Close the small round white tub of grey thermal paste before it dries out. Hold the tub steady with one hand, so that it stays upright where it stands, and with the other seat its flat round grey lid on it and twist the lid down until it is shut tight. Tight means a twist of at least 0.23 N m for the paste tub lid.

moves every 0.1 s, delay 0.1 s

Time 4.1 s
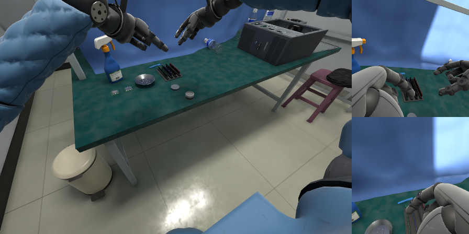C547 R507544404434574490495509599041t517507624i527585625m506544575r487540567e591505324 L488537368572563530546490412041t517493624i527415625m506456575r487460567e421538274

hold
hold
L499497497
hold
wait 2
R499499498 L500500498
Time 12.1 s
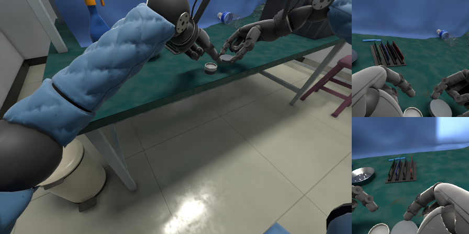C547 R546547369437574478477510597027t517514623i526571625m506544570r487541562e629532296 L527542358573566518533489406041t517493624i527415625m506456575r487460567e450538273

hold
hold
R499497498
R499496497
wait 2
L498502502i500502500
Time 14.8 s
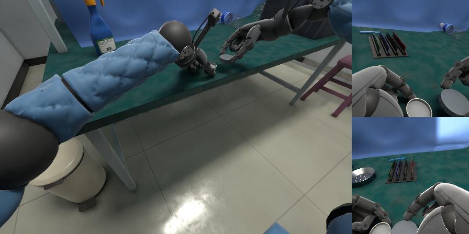C547 R546546368437574478477510597027t518514624i526571625m506544569r487541562e629532296 L528556364570569519534491406023t517482624i526429625m506456575r487460567e451534273

Lt501479495i498520494m500500497r500500498
Lt503466489i497531487r500500497
Lt504464487i497534484m500500497
Lt505462486i497536483m500500497r500500497
L499500499500500500500m500500497r500500497
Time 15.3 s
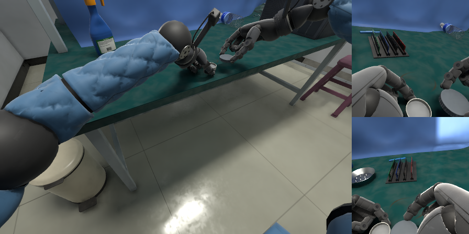C547 R546546368437574478477510597027t518514624i526571625m506544569r487541562e628532296 L528555364571568519534490406019t516479623i526431625m506456572r487460564e451534273

Lm500500497
Lm500500497r500500497
R499498498
R494499497 Lm500500497r500499497
R488499496
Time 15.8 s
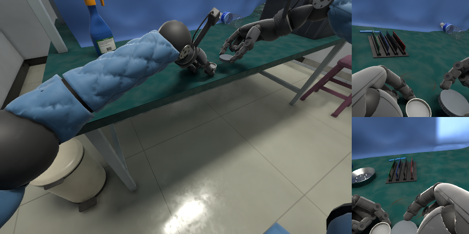C547 R545546368437574478477510597027t518514624i526571625m506544569r487541562e628532296 L528555364571568518534490406019t515479623i526431625m506456567r487460560e451534273

R483499494 Lm500500497r500499498
R479499493
R480500494
R484502495 Lm500499499r500499499
R489503496
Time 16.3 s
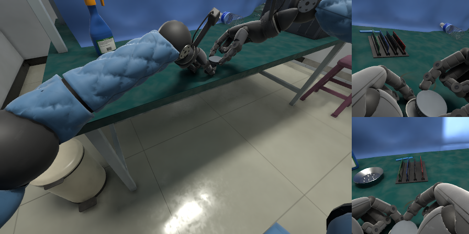C547 R536547366437575478477510597027t518514624i526571625m506544569r487541562e627526298 L528555364571568518534490406019t515479623i526431625m506456564r487458557e451534273

R493504497
R497504498
R499504498
R499504499
R500503499
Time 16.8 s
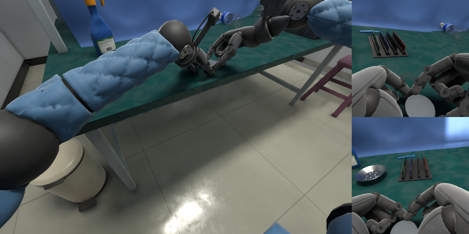C547 R533550365437574478477510597027t518514624i526571625m506544569r487541562e626525299 L528555364571568518534490406019t515479623i526431625m506455563r486458556e451534273

Rt500505500
hold
Lt507463486
hold
Rt499503499i500497499
Rt500501500i500499500
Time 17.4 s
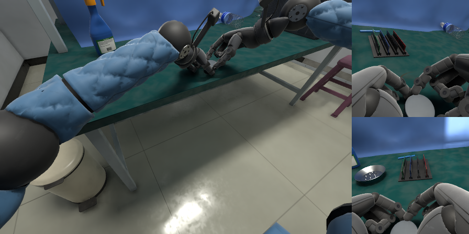C547 R533550366437574478477509597026t518515624i526570625m506544569r487541562e626525299 L528556364571568518534490406019t516479623i526431625m506455563r486458556e451534273

Rt500499500i500501500
R500501498t500498500i500501500
Rt500498500i500502500
Rt500497500i500503500
Rt500495500i501508500m500500501r500500501
Rt499495500i501514500m500500503r500499503
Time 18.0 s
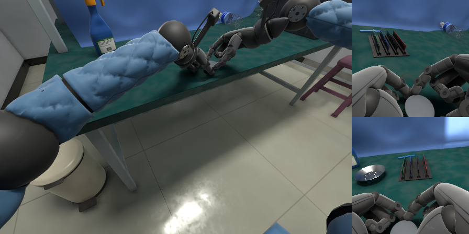C547 R533550366437574478477509597029t518512624i526572625m506544569r487541562e626525299 L528556364571568518534490406020t516479623i526431625m506455563r486458556e451534273

Rt499498500i501515500m500500505r500499504
Rt499501500i501515500
Ri501514500m500500503r500500502
hold
R499497498i500499500r500500501
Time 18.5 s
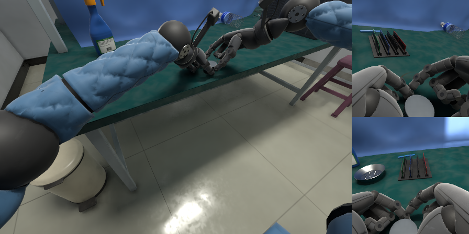C547 R533551365437574478477510597040t517510624i527588625m506544574r487540566e626526299 L528555364571568518534490407019t516479623i526431625m506455563r486458556e451534273

R500492498501500498500i500494501
R500487498502499496500i499493501
R499485499503495494500
R498486500504488491500i500499500
R496490500505479489500t500506500i500495500
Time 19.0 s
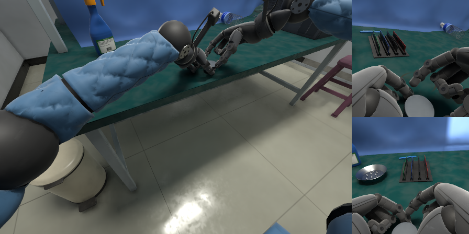C547 R533547365442578478474508596037t517510624i527583625m506544575r487540567e625521300 L528555364571568518534490406019t516478623i526431625m506455563r486458556e451534273

R495494500507472488500t500509500i499490500
R495496499510467488500t500499500i500499500
R495497498513463488500t500503499i500496499m500500498r500500498
R495498498515462490500t500501500i500496500m500500501r500500501
R496498497516462492500t500503500m500500501r500500501
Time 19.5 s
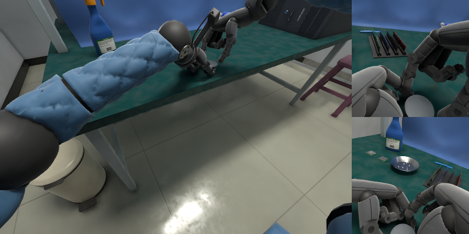C547 R532545366477592470429506570030t517514624i526578625m506544574r487540566e613509307 L528555364571568518534490406019t516478623i526431625m506455563r486458556e451534273

R496498496517462494500t500504500i500497500r500500501
R497499495518462497500t500504500i500496499m500500499r500500499
R498500495518462500500t500503500i500500499m500501500r500500499
R499500495517463502500i500501500m500501500 Lt508463487
R499500495515467504500m500500501r500500501
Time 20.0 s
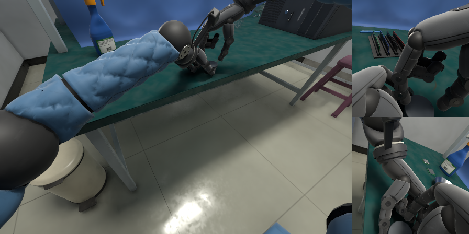C547 R531545365500600495400500505021t517520624i526571625m506544574r487540566e606508313 L528555364571568518534490406019t516478623i526431625m506455563r486458556e451534273

R500501496512473505500
R500501497509481504500
R500500497505487502500
R500500497502493501500
hold
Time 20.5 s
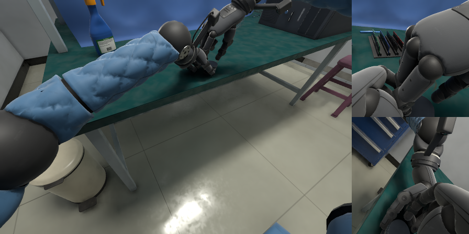C547 R530546364491599514408497460022t517520624i526572625m506544575r487540567e605510315 L528556364571568519534491406019t517479623i526431625m506455563r486458556e451534273

hold
R501503498
R501507498
R501507499
R500506499t500503500i500498500
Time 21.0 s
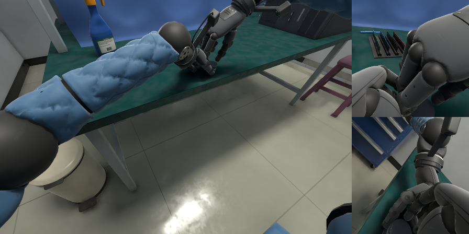C547 R531547364489598514409496458021t517520624i526572625m506544575r487540567e606511315 L528556364571568519534491406020t517479623i526431625m506455563r486458556e450534273

Rt499500500i500495500
hold
Ri500495500
Rt500501500i500498500
Rt501508499i500493498m500500498r500500499
R500503499500502498500t501509499i500492498m500500497r500500498
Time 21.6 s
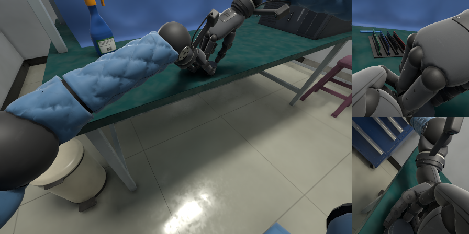C547 R531548364489598514409496458021t517519624i526570625m506544575r487540567e606512315 L528556364571568519534490406020t517479623i526431625m506455563r486458556e451534273

R500503499499507497500r500500497
R500503500497514497500t501508499m500500498
R500504501494525496500t501509499i499491498r500500498
R500504501491534495500t501509498i499491498m500500498 Lt506466488i497534485r500499500
R501505501489539496500t502510498i499490498r500501499 Lt506465487i497535484
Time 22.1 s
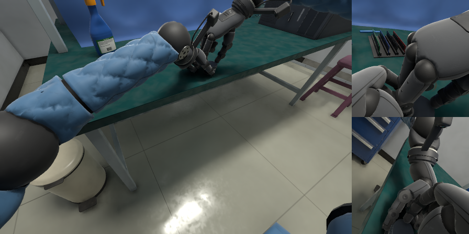C547 R531548364494599510402497478016t516523623i525567625m506544572r487540564e608511313 L528556364571568518534490406020t517479623i526431625m506455563r486458556e451534273

R503505501488541498500t502509498i499490497r500501499e508501494 Lt506463486i497537483
R504505501487542500500t502509498i499488497m500500499
R504505500487542502500t503510498i499487496r500500499 Lt507463487
R504505499488542504500
R504506498489542506500t503512497i499485495m500500499r500500499
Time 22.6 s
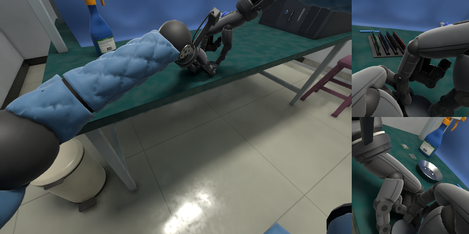C547 R531548365495599490414501552013t515526623i525567625m506544570r487541563e613509308 L528555364571568518534490406019t516478623i526431625m506455563r486457556e451534273

R504506497490542507500t503513497i499484495r500500499
R504506496491542508500t503514497i499483495m500500498r500500499
R503506495494540507500i498481494r500500499
R502506494497538504500t503515496i498480493r500500499e499494498
R500505494499536502500t503516496i498479493m500500499r500501499e493487501
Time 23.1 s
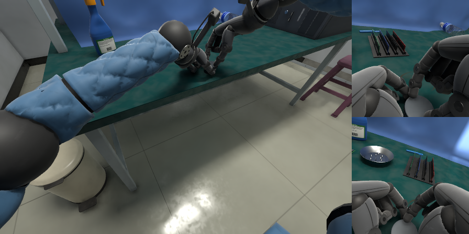C547 R532548364470595487474505597012t515527622i525568625m506544568r487541561e618509302 L528555364571568518534490406019t517479623i526431625m506455563r486457556e451534273

R499505494499533501500i498478492m500500499r500501498e486481504
R499505495499525500500t504518495i498477492m500500498
R499505496499517499500t504518494i498476491
R499505496499510499500t504519494i498475491m500500498r500500499
Rt504520494i498474490r500500498
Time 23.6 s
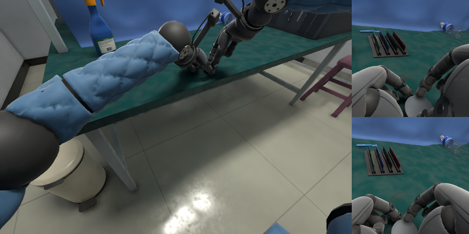C547 R532549364466594504526505596012t515528622i525568625m506544566r487542559e614501303 L528556364571568518534490406020t517479623i526431625m506455563r486457556e451534273

Rm500501498r500501498
Rt504519494i498475490
Ri498475491
R500500498t504514496i499480493m500500501r500499501
R500493498499500500500t503504499i499491497m500499505r500499505
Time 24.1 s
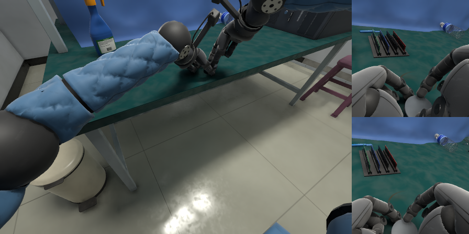C547 R532549364466594505529505596012t515528622i525569625m506545564r486543557e613500303 L528556364571568518534490406020t517479623i526431625m506455563r486457556e451534273

R500489499500494501500t502495501i500500499m500497509r500497507
R500487500500486501500t502496501m500499508r500498507
R500492501500475500500t501491501i501507501m500500506r500499505
R499497502500466500500t500494501m500501503r500500503
R500499502501462498500
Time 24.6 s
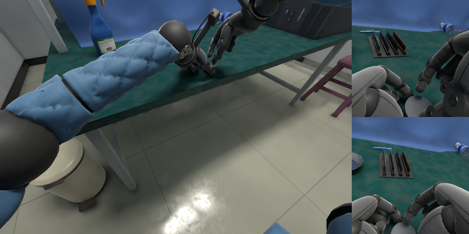C547 R532545364467594494500506600018t517523623i526570625m506543574r487540566e616504302 L528556364571568518534490406020t517479623i525431625m506455563r486457556e451534273

R499497502503460495500
R497497501506459492500e490505513
R496497500509458492500
R497499500510457492500e486501514
R497498499512455493500
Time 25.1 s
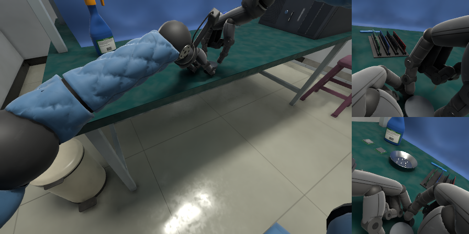C547 R532545365488598485430503572022t517520624i526572625m506544575r487540566e615509306 L528556364571568518534490406020t517479624i525431625m506455563r486457556e451534273

R497498498513454495500
R498498497514454498500
R499498497514455500500
R499498497513458502500
R500500497511464504500
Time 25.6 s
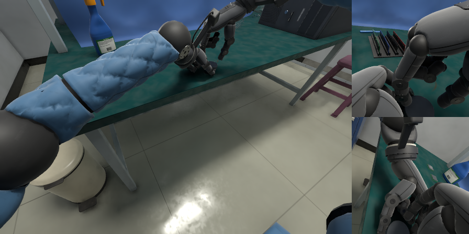C547 R531545365499600506400499493022t517520624i526572625m506544575r487540566e608510312 L528556364571568518534490406020t517479624i525431625m506455563r486457556e451534273

R500504498507474503500
R500507498504483502500
R500508498502492501500
R501507499
R500506499
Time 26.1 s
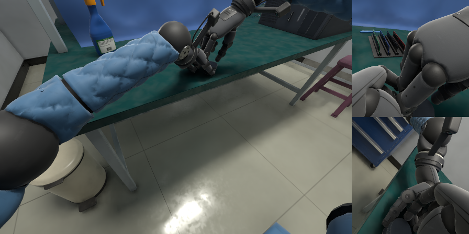C547 R531548365490598514409496458022t517520624i526572625m506544575r487540566e606512315 L528556364571568519534490406020t517479624i525431625m506455563r486457556e451534273

R499504498t500506500i500496500
Rt500508499i500496500
R500504499t500502499i499496500
R500504499i499495500
hold
Rt501503500i500498500 Lt506466488i497533485
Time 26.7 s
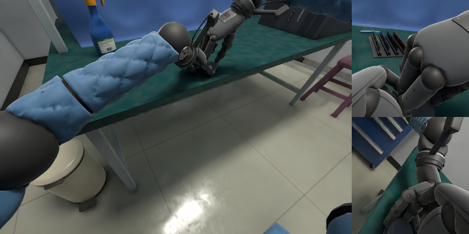C547 R531548365489598514409495459020t516520623i526569625m506544575r487540566e606513315 L528556364571568519534490406020t517479624i526431625m506455563r486457556e451534273

R501504500500502498500t501509499i499492498m500500499r500500499 Lt506463487i497536483
R500504500499508497500t501510499i499491498m500500497r500500498
R500504500497516496500t501511498i499490497r500500497
R501504501493527495500t502511498i499489497m500500497
R501505501490535495500t502509498i499489497r500501498e507501495
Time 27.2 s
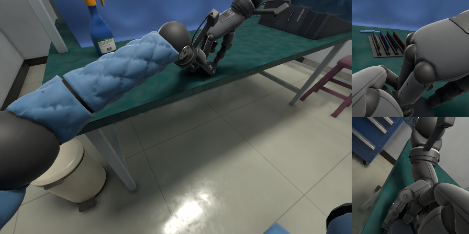C547 R531548365494599511403497475013t516526623i525567625m506544572r487540564e607512314 L528556364571568518534490406020t517479623i526431625m506455563r486457556e451534273

R502505501489539497500t502510498i499488497m500500498
R503505501488541499500t503511498i499487497r500501499
R503505500487542500500t503512497i499486496r500500499
R504506500487542502500i499485495m500500499
R504506499488541504500t504513497i499483495r500500498
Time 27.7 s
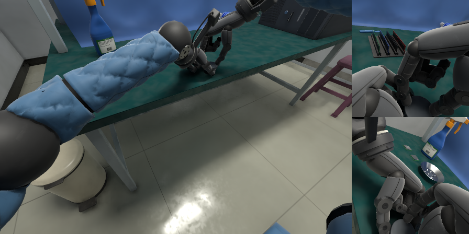C547 R531549365496599490412501548012t514527623i525568625m506544570r487541562e612511310 L528556364571568518534490406020t517479623i526431625m506455563r486457556e451534273

R504506497489541506500t504514496i499482494m500500498
R504506496490542507500t504515496
R503506495492541508500t504516496i498480494m500500498r500500499
R502506494495540506500t504517496i498479493r500501499e505503496
R501506494497538503500t505518495i498478492m500501498r500501498
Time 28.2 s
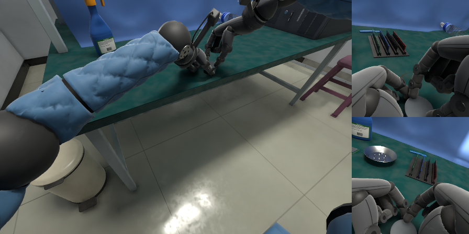C547 R532549365471595486470505595012t514527622i525568625m506544567r487541560e618512304 L528556364571568518534490406020t516479623i526431625m506455563r486457556e451534273

R500506494499535501500t505519495
R499506494499531500500t505520494i498476491m500501498r500500498
R498506495499524500500m500500498
R498505496499516500500t505518495i498477492r500501499
R499505497499508500500i498478492r500501499
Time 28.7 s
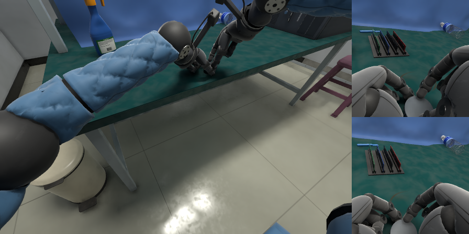C547 R532549364466594504525505597012t513528622i525568625m506545565r487542558e615506304 L528556364571568518534490406020t517479623i525431625m506455563r486457556e451534273

Rt505517495m500500499
Rt505516496i498479493
hold
R499504498t505515496i498480493
R499499498t505511497i499485495m500500502r500499502
R499493498500499500500t504501500i500495498m500499507r500499505
R499489498500493500500t504495501i500502500m500499507r500497508
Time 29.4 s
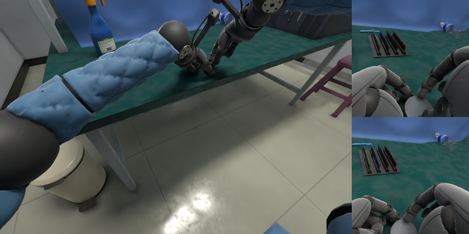C547 R533549364466594504529506596012t513528623i525568625m506545564r486543557e614504304 L528556364571568518534490406020t516479623i525431625m506455563r486457556e451534273

R499488499500484500500m500500506r500498507
R499492501500473500500t501492501i501507501m500500506r500499505
R500497503500465500500
R500498502502461498500t500497500
R498498502504460495500 Lt508462487
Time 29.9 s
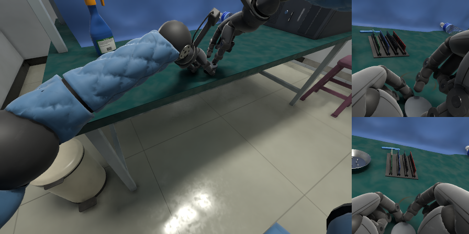C547 R532546364468594490490507599020t517521624i526572625m506543574r487540566e618509303 L528555364571568518534490406020t516479623i525431625m506455563r486457556e451534273

R497497501506459492500
R496497500509458491500
R497498499511456492500e486500513
R497498498512455494500
R497498498513454496500
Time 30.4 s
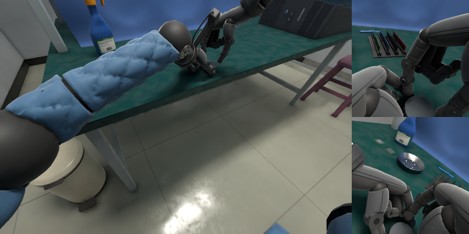C547 R532545364492599486422503563022t517520623i526573625m506544575r487540567e613509307 L528555364571568518534490406020t517479624i525431625m506455563r486457556e451534273

R498498497515454498500
R499499497514456501500 Lt506464487i497534484
R499498497512459503500 Li497535484
R500500497510465503500 Lt506462486i497536483
R500504498507475503500
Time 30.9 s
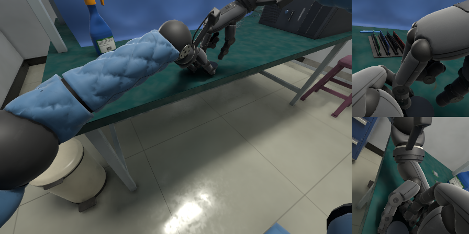C547 R531544364496600509401498483022t517520623i526573625m506544575r487540567e607510313 L528555363571568518534490406020t517479624i525431625m506455563r486457556e451534273

R500508499504486502500
R500511498502494500500
R500511498
R500510498
R500509498t500501500i500494500
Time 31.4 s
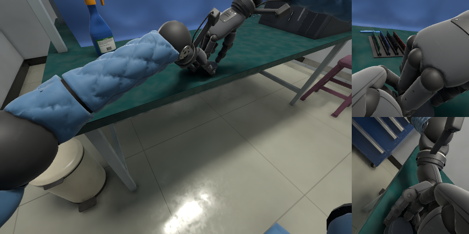C547 R531548364490598514409496458021t517520623i526572625m506544575r487540567e606513315 L528555364571568519534491406020t517479623i526431625m506455563r486457556e450534273

Rt500505499i499495499
R500508499500503498500t501508499i500493499m500500498r500500499
R500508499499508497500r500500498 Lt506468490i498531487
R500508499497514496500t501508499m500500497 Lt506473493i498527490
R500508500495520495500r500500498 Lt506471492i498529489
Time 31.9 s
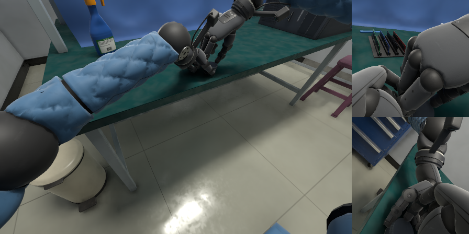C547 R531549364490599513407495463020t515520623i526570625m506544574r487540566e607513315 L528555364571568519534490406020t517479624i526431625m506455563r486457556e450534273

R500508500493525495500 Lt506467489i498532486
R501508500492527495500 Lt506464488i497535484
R502508500492528496500
R502508501492528497500 Lt506471492i498529489
R502508501492528499500t505508500i499495499e505502497 Lt506468490i497532486
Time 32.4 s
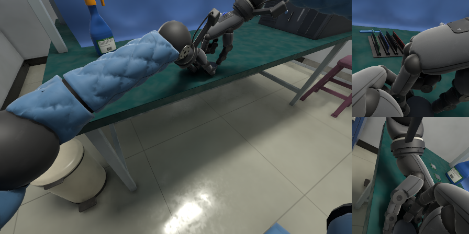C546 R531549364499600502400498506019t512521623i526569624m506544572r487540564e610511312 L528555364571568518533490406020t517479623i526431625m506455563r486457556e451534273

R502509501492528500500t506509500i500494499m500500499e506504497 Lt507465488i497536484
R503510500492527500500t505509499i499493499r500500499e506503496 Lt507463487i497537482
R502510499492526500500t506509499m500500499 Lt507465488i497535484
R502511499493523501500t506508499i499491498m500500499r500501499 Lt506472492i497529488
R503511499495518501500t506509499i499491498 Lt506468490i497533486
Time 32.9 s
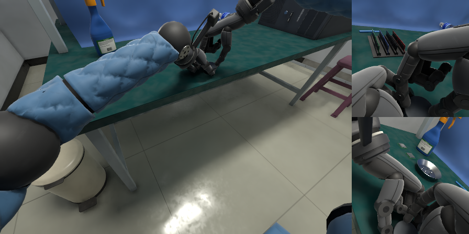C546 R531549364495599489415501552012t511526622i525567624m506544571r487540563e613511309 L528556364571568518533490406020t517479623i526431625m506455563r486457556e451534274

R502511499497511500500i499490497m500500499r500500499 Lt507465488i497536483
R502511499498506499500t508510499i499489497m500500499r500500499 Lt507463487i497537482
Rt508511498i499488496m500500499
Rt508512498i499487496m500500499r500500499
Rt508513497i499486495m500500499
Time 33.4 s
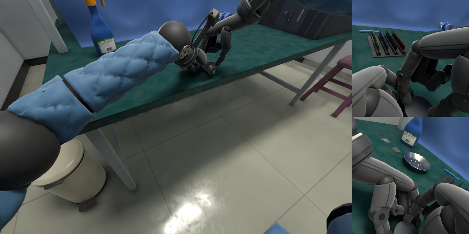C546 R531549364491599486424502565012t509527622i525567624m506544569r487541561e614511308 L528556364571568518533490406019t516479623i526431625m506455563r486457556e451534274

R502506499t508512498i499487496
R504497500t507506499i499493498m500500502r500500502
R504490501501496499500t506498501i500501500m500500505r500500504
R502487501506483498500t505494501i500503500m500500506r500499505
R499489498509470497500t502491502i501507501
R497495497512461497500r500500502
